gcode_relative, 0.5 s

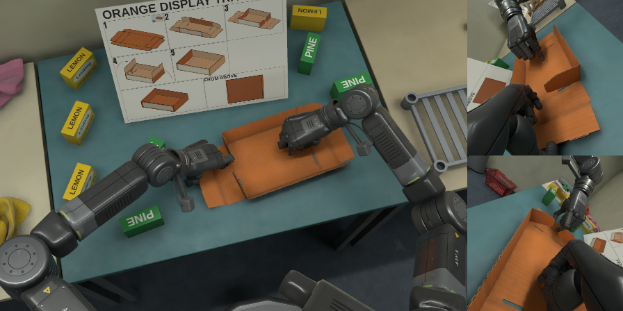R 530 -136 794, 1 19 -98, -8 98 19, 0, tips 21 44 80, 17 49 125, 6 44 75, -10 41 66, -23 39 60. L 511 69 794, 2 -6 -100, -33 94 -6, 37, tips 15 -10 110, 16 -79 109, 6 -44 74, -10 -40 66, -21 -39 60. Base. Camera 104 102 1939, 36 -8 -93, -20 -98 1

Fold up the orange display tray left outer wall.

T1 G91 G1 X-0.2 Y-0.4 Z0.1 A-0.1 B0.0 C0.0 S0.0
T2 G91 G1 X2.5 Y-28.5 Z17.4 A0.0 B0.0 C0.0 S26.8
T2 M100 (thumb) 0.4 -3.4 -2.0
M100 (base) 0.0 -0.3 -0.1
